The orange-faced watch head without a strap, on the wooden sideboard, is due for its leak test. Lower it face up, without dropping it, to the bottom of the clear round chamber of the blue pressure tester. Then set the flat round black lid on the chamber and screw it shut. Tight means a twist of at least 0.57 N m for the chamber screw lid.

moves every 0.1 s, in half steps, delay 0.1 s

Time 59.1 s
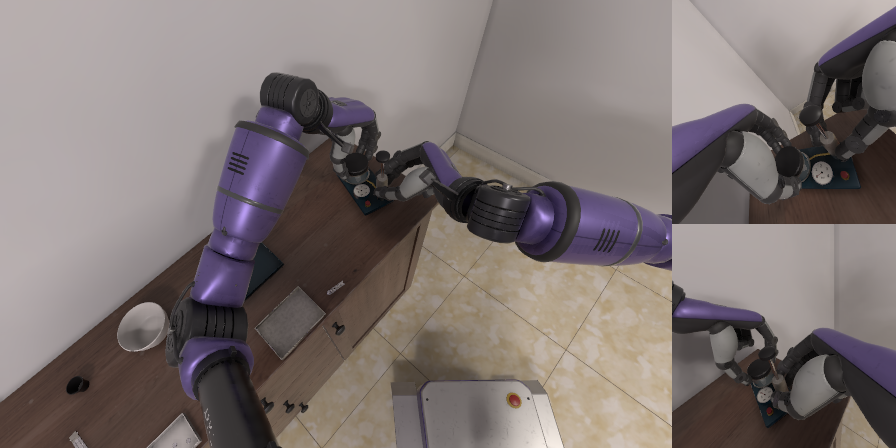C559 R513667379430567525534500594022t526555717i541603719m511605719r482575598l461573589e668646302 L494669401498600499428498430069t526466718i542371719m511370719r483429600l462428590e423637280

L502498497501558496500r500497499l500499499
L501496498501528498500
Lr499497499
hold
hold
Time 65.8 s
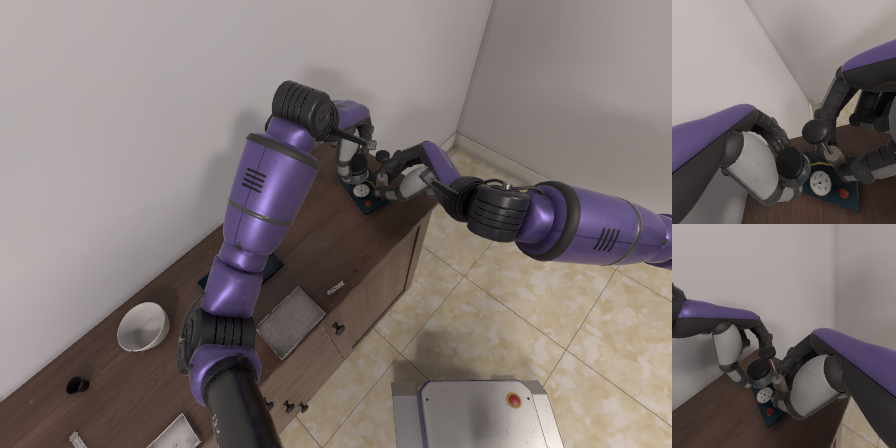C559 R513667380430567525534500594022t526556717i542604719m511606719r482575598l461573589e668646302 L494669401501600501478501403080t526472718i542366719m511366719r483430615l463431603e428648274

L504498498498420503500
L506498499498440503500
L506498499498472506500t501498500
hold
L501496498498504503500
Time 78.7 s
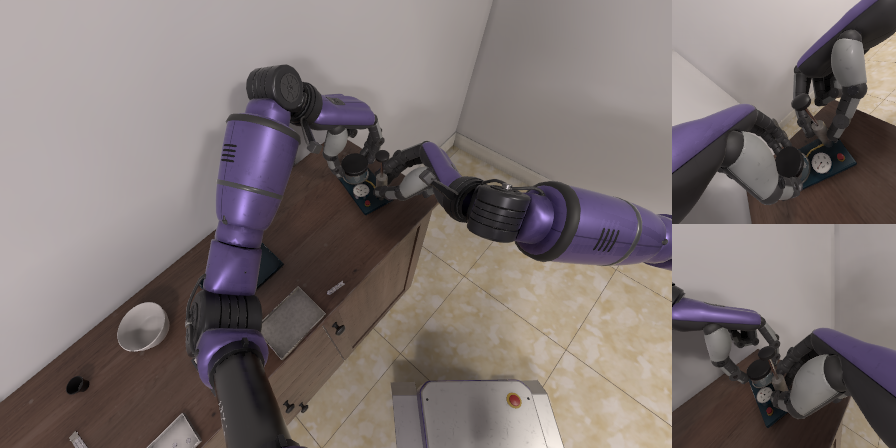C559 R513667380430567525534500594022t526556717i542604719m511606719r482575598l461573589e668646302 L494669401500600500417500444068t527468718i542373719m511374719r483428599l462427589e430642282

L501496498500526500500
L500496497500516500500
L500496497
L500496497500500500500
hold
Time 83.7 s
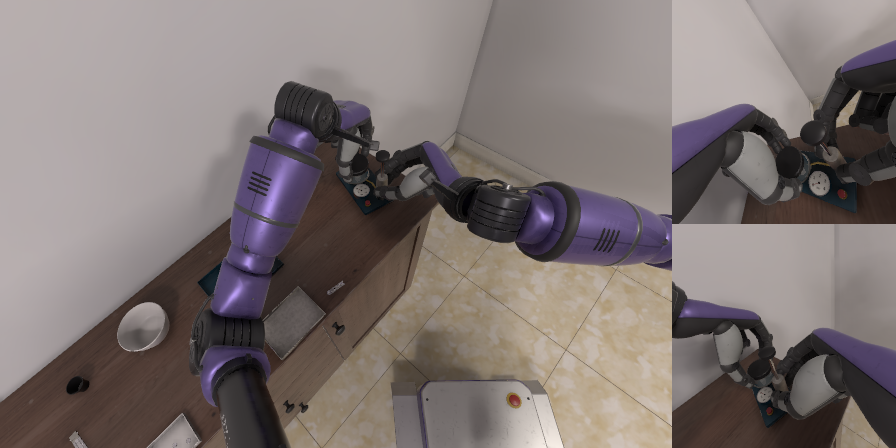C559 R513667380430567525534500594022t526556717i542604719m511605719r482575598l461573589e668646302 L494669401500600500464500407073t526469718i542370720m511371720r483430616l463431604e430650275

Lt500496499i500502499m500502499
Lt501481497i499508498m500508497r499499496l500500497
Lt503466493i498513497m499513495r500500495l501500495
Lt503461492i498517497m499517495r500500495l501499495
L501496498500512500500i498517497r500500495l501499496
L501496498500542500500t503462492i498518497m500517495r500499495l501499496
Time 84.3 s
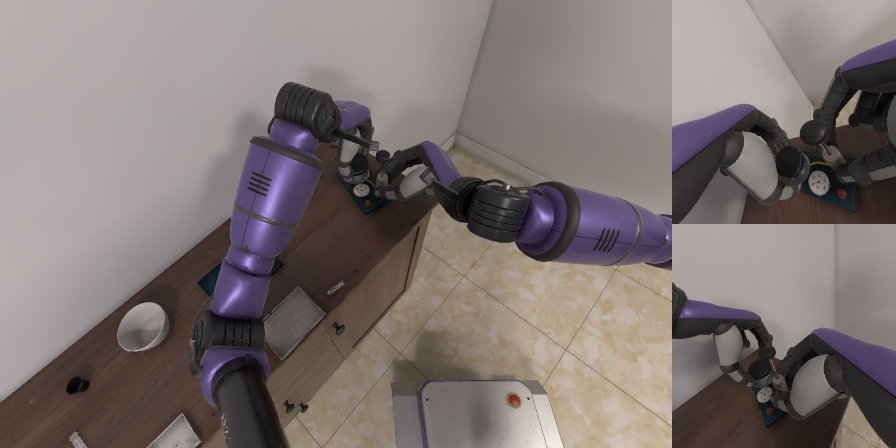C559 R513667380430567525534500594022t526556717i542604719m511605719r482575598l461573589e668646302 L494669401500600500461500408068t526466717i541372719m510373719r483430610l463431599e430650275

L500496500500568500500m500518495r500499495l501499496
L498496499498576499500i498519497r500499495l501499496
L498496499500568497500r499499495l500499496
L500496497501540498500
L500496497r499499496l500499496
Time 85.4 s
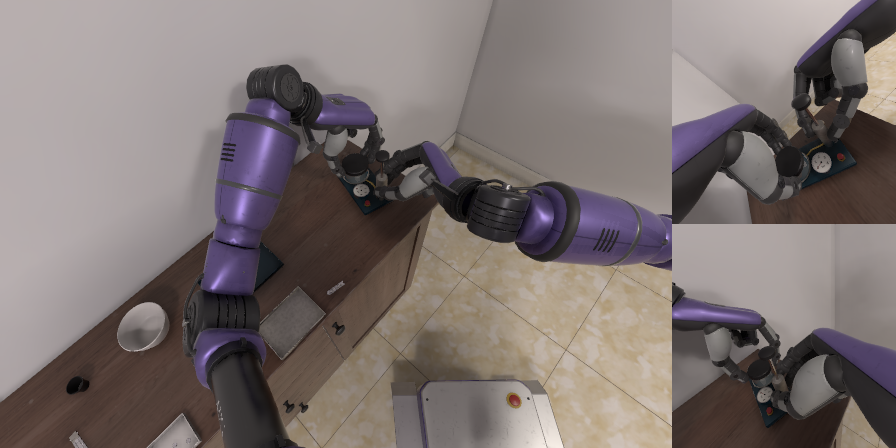C559 R513667380430567525534500594022t526556717i542604719m511605718r482575598l461573589e668646302 L494669401500600500417500444068t527466718i541372719m511373719r482426598l461427589e430641282

hold
hold
L501494496500516500500
L501494496500528500500
L501494498500522500500
Rt500513496m500493498
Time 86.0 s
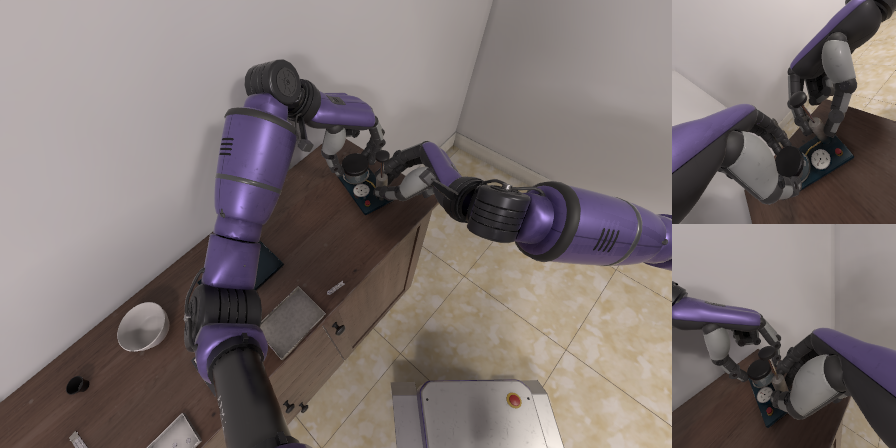C559 R513667380430567525534500594022t526556717i542604719m511605718r482575598l461573589e668646302 L494669402501600500410501456068t527466718i541372719m511373719r482425598l461426589e431639284

Lt501463492
hold
Lt501472494i499514497m500513496
Lt500490499i500505499m500505499l500500501
Lt500501500i500499500m500499500l500500501
Lt500502500i500498500m500498500l501500500
Lt500503500i500497500m500497500l501500500
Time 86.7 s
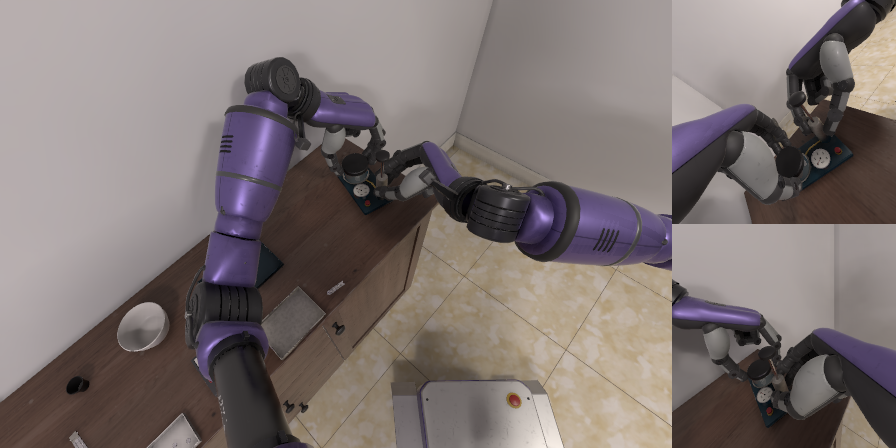C559 R513667380430567525534500594022t526556717i542604719m511605719r482575598l461573589e668646302 L494669401500600500410500456072t526469718i542370720m511371720r482425598l461427589e431639285

Lt500503500i500496500m500496500
Lt500506500i500493500m500492500r501504505l501503504
Lt500504500r500502505l501502505
Lt500502500r501503511l500502507
Lr500501507l500501505
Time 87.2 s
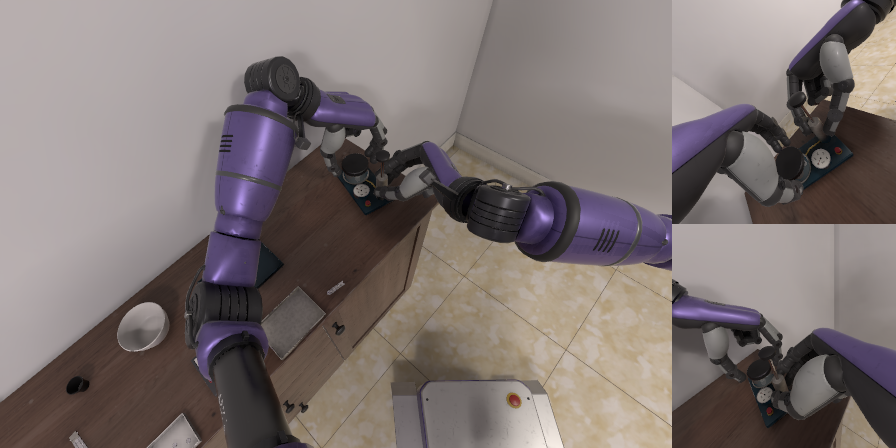C559 R513667380430567525534500594022t526556717i542604719m511605719r482575598l461573589e668646302 L494668401500600500410500456085t526474718i542363719m511363720r483427604l461429594e431639285

L500498497500494500500l502504506
L501498496500468500500r499500504l502503506e519530494
L501498496500440500500l502502505
L503500495500426500500r500500504l501500503
L502498497502424501500r500500503l501499502e512538479
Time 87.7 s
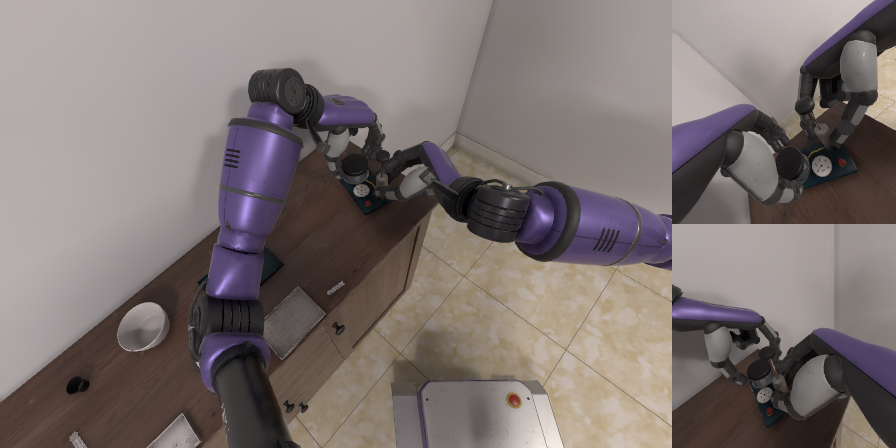C559 R513667380430567525534500594022t526556717i542604719m511605719r482575598l461573589e668646302 L494668401501600499433500426085t526474718i542362719m511362720r482428612l463433602e430647278

L502498497502424501500r500501503l500499502
L502500497500424503500
L504500498499422502500
L507500497498420503500
L505498496498428503500
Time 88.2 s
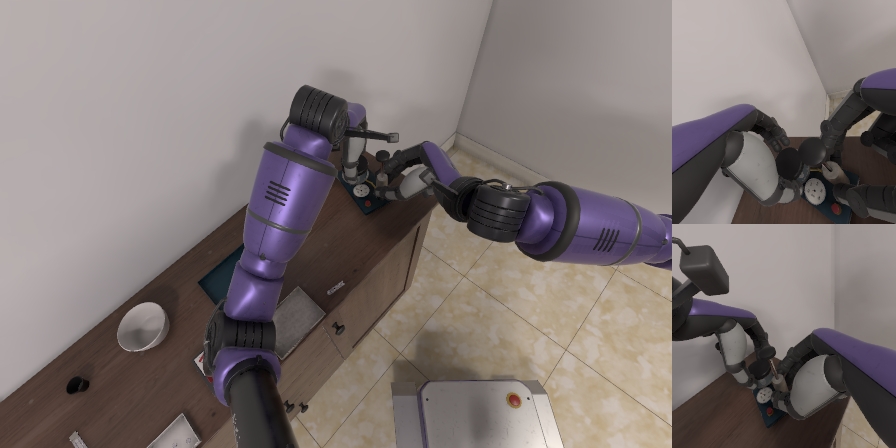C559 R513667380430567525534500594022t526556717i542604719m511606719r482575598l461573589e668646302 L494668401502600501503501400085t526474718i542362719m511362720r482429615l462432604e437656276

L504496498498460506500
L503496500498490506500
hold
hold
hold
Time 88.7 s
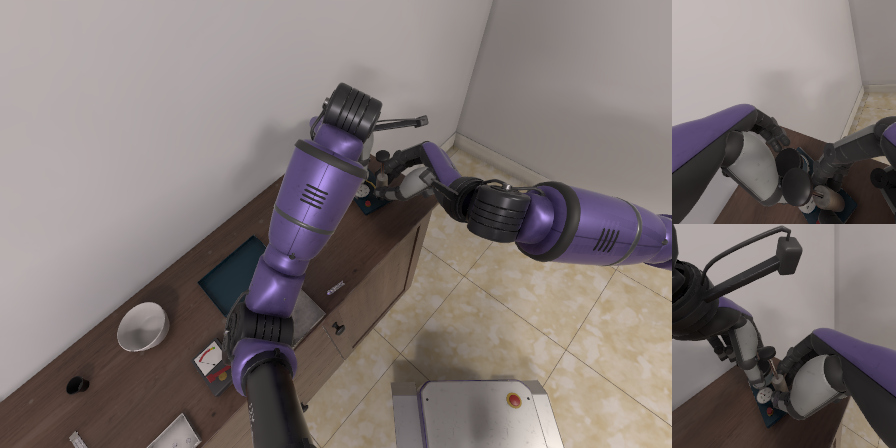C559 R513667380430567525534500594022t526556717i542604719m511606719r482575598l461573589e668646302 L495668401500600501521501402085t526474718i542362719m511362720r482429615l462432604e442656279

hold
L500500497
L500502497
hold
Rt502513497
hold
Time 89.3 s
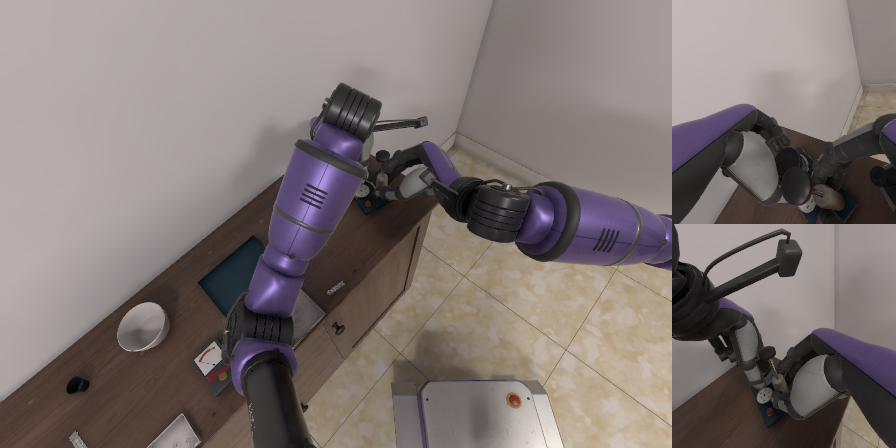C559 R513667380430567525534500594022t526556717i542604719m511606719r482575598l461573589e668646302 L495669401500600500520500402085t526474718i542362719m511362720r482429615l462432604e442656279

Lt500498500i500502500m500502500
Lt500495500i500505500m500505500
Lt500495500i500505500m500505500
Lt500495500i500505500m500505500
Lt500501500i500505500m500505500
Li500505500m500505500
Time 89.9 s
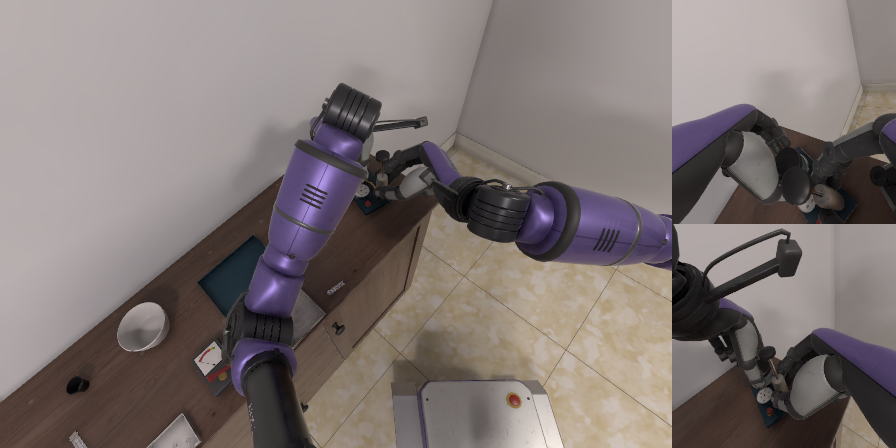C559 R513667380430567525534500594022t526556717i542604719m511606719r482575598l461573589e668646302 L495669401500600500520500402075t526470718i542369719m511369719r482429615l462432604e442656279

Li500505500m500505500
Li500505500m501500500
Lt500497500i500501500m500501500
Lt501483498i499507499m500508498r500500497l501500497
Lt502469495i498514497m499515496r500500495l501499495
Lt503462492i498518496m500518494r500500495l502499495
Li498518496r500500495l501499496
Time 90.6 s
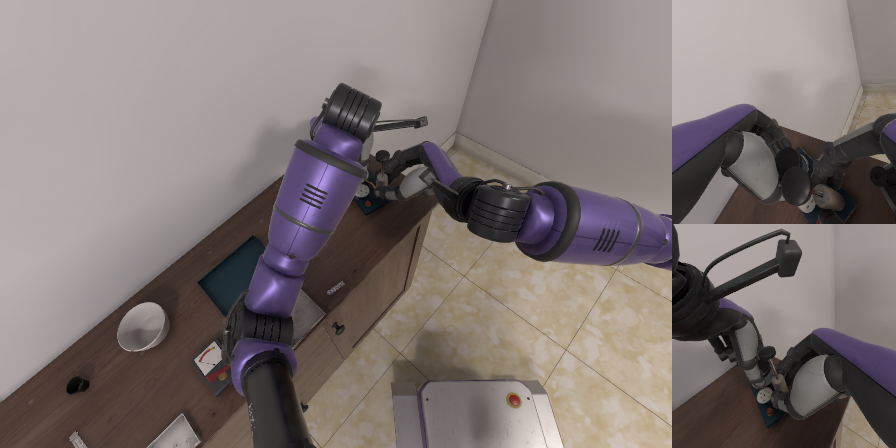C559 R513667380430567525534500594022t526556717i542604719m511606719r482575598l461573589e668646302 L495669401500600501520501402069t526469718i541374719m511373719r483429611l463431600e442656279

L501496498500526500500t503461492i498520496m500520494r500499495l501499496
L501496498500562500500t503462492r500499495l501499496
L498496499498582499500r500499495l500499496
L498496496500584497500t500461492r500499495l500499496
L499496494501582496500
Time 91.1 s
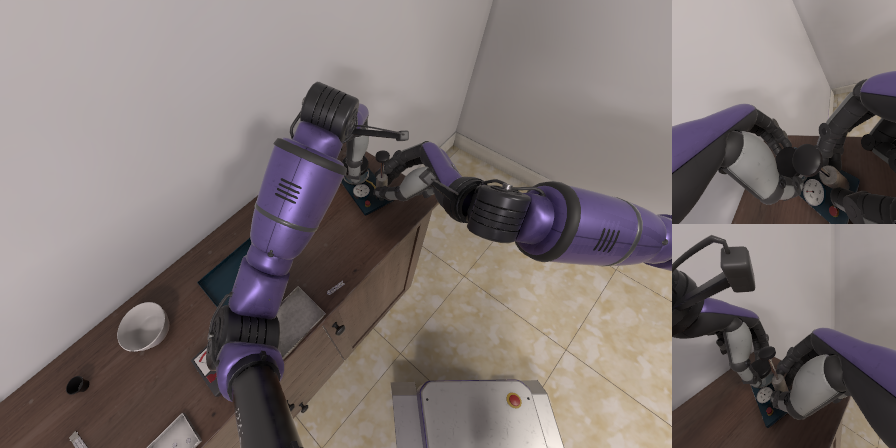C559 R513667379430567525534500594023t527555717i542603719m511605719r482575598l461573589e668646302 L495669401498600499476498403068t533468718i542374719m510375719r483429604l463429594e433651277

L499496494502560494500t492462491m500517495r500499496l500499496
L498496496502528494500t489463491i498522495r499498497l500499497
L497496493t487464491r499498497l500498497
hold
Rm499496498 Lt492467492i498522495r500498499l500499499
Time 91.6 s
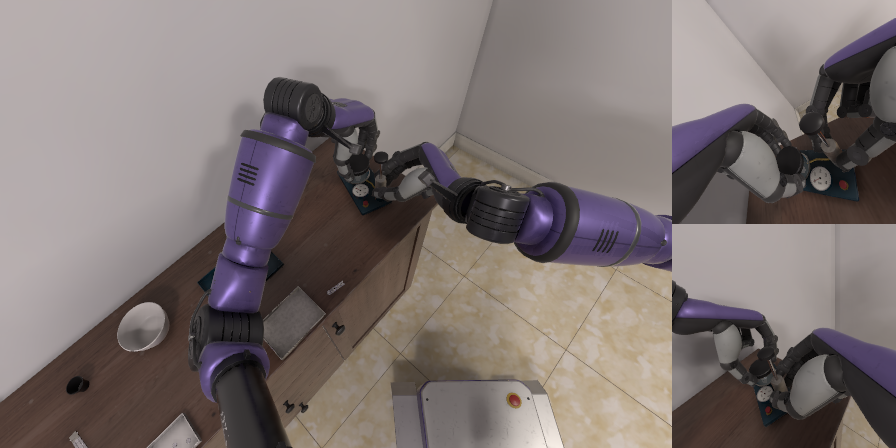C559 R513667379430567525534500594023t528554718i542603719m511603718r482575598l461573589e668646302 L495669401500600500446500416067t536466718i542372720m509374720r482427599l462427589e430649276

Rt500507498i500499500m500498499 L498496496500506500500t493484497i499510498m501509497r500499500
Rt500499500i500501500m501500500l500500501 Lt501500500i500499500m500501500r500501501l500501501
Rt500498500i500502500m500502500l500500501 Lt500501500i500498500m500498500r500501501
Rt500498500i500503500m500503500l501500500 L499496494t500503500i500498500m500497500
Rt500498499i500505500m500505500l501500500 Lt499504500i500497500m500497500
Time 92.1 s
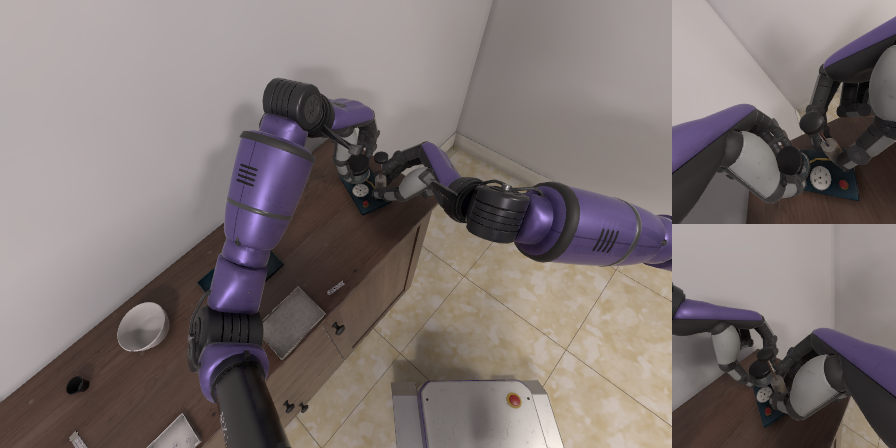C559 R513667380430567525534500594027t528550718i542604719m511604718r482576598l461573589e668646302 L495669401500600501445500417071t537468718i542369720m509372720r483427599l461428590e429648276

Rt500494499i500511500m500511500r500497504l501498503 Lt496508500i499492500m500490500r500501503l502502503
Rt499489499i500515500m500514500r500498505l501498506 Lt494506500i499491499m501488499r500505506l501502506
Rt499491500m500512501r501496511l502495507 Lt493503499i499495499m502492499r500502510l501502505
Rt499498500r501499508l501498508 Lt494500500m501498500r500501508l501502509
Rt500502501r500500507l500500506 Li500501500m501502500r500500505
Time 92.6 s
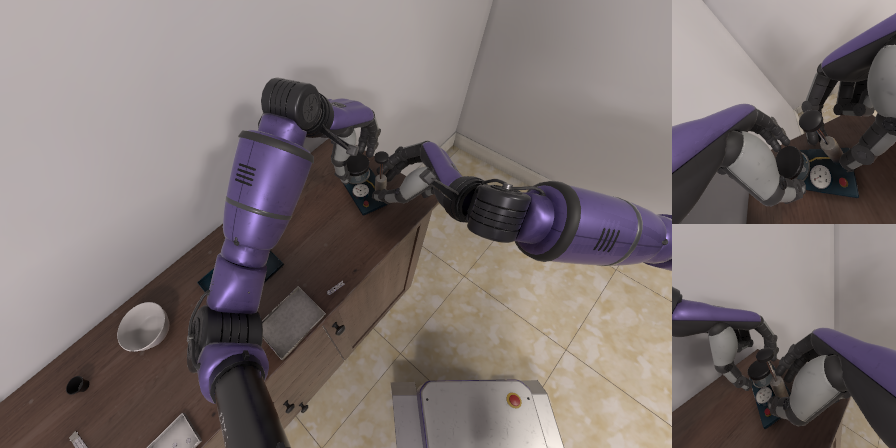C559 R514667380430567525534500594054t526540717i542620719m511620719r483572606l462569596e668646302 L495669401500600500444500417088t530475718i541361719m511360719r483430607l462430595e429648276

R506492495r500500504l500501505 L500488497t498500500r500500504l501501507
R513484492r499500504l501500503 L500472497t499500500r500500504
R525474488l501500503e521488508 L500450497t499500500
R534468487r500499503l501500502 L500436497501498498500r500499503l501500501
R546470483l501499502 L491426499507490497500
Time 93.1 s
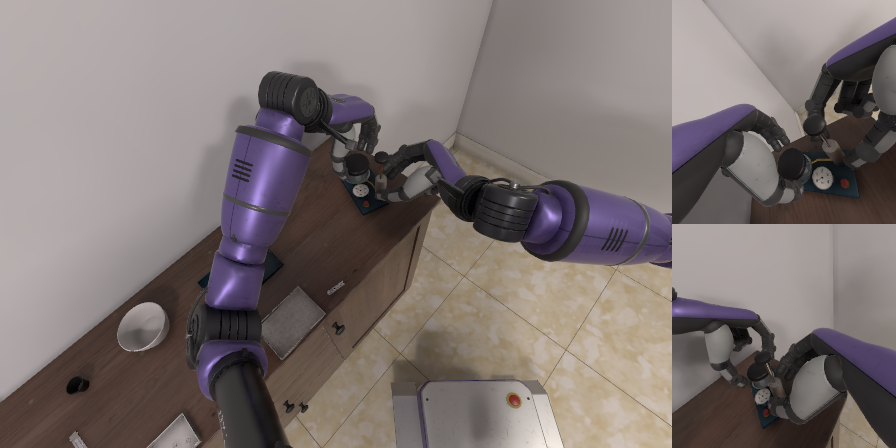C559 R517663378430566526535500594052t527542718i542621719m511621719r482572613l462569603e673645303 L494662401500600501444501417087t527475718i541361719m511362719r483430614l463431604e429645279

R555480478e550498501 L483422500511484495500
R559488475r500499501e558502497 L477428498515480493500
R558494477e556504493 L477438501513480492500
R553500481e553506491 L480450501512482494500
R546500483e546504491 L483458503511484495500
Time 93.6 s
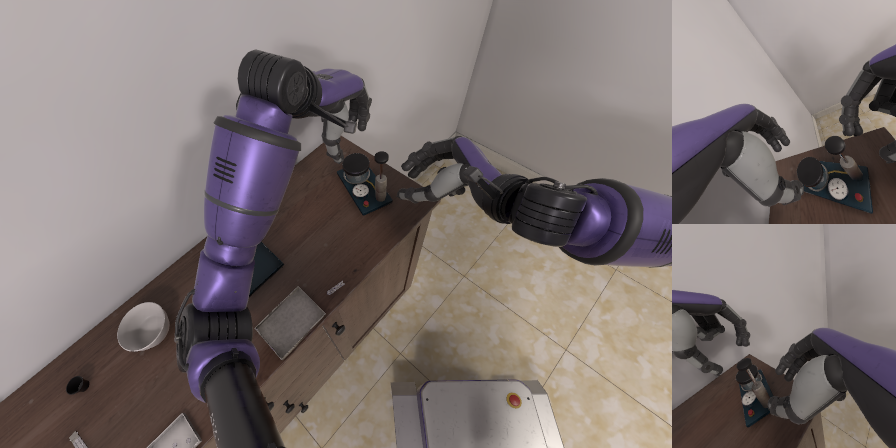C559 R532659373430566526535500594052t527542718i542621719m511621719r483570616l463568604e687646302 L490644402505599512458513410087t527475718i541361719m511362719r483429615l463432604e425644276

R540500484e539502493 L487464501508488496500
R532500486 L488470499508490496500
R521502491 L492480497
L497492498503498500500
hold
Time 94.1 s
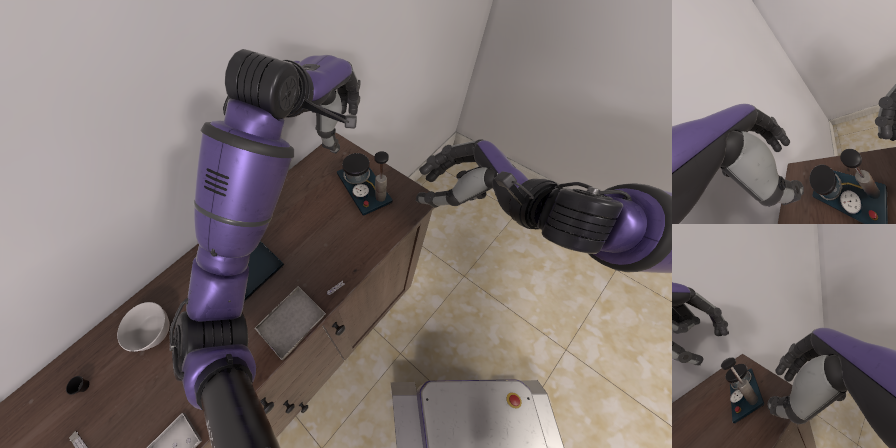C559 R540659370430566526534500594052t527543718i542621719m511621719r483570616l463568604e694647300 L487636403507598520468521408087t527475718i541361719m511362719r483429615l463432604e424645274

hold
hold
hold
hold
hold
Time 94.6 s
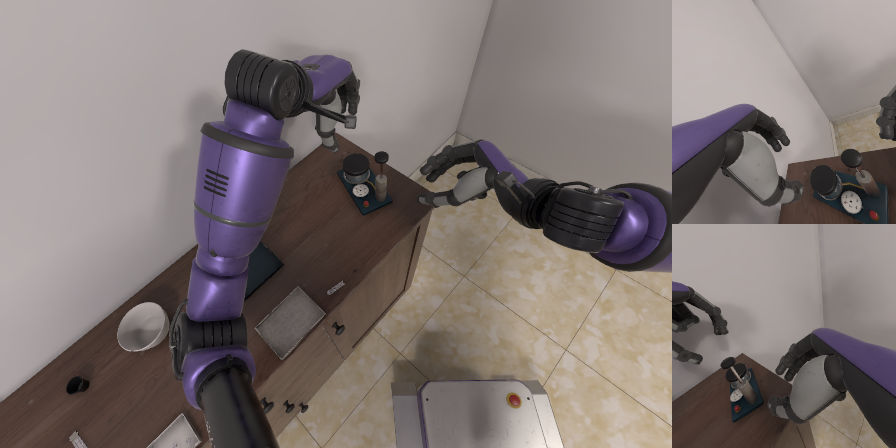C559 R540660370430567525534500594052t527543718i542621719m511621719r483570616l463568604e694646300 L487636403507598520468521408087t527475718i541361719m511362719r483429615l463432604e424645274

hold
hold
hold
hold
hold
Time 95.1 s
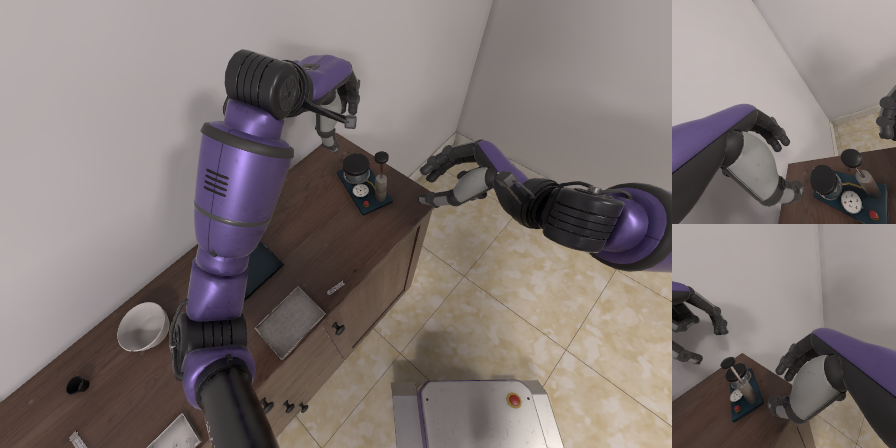C559 R540660370430567525534500594052t527543718i542621719m511621719r483570616l463568604e694646300 L487636403507598520468521408087t527475718i541361719m511362719r483429615l463432604e424645274

done
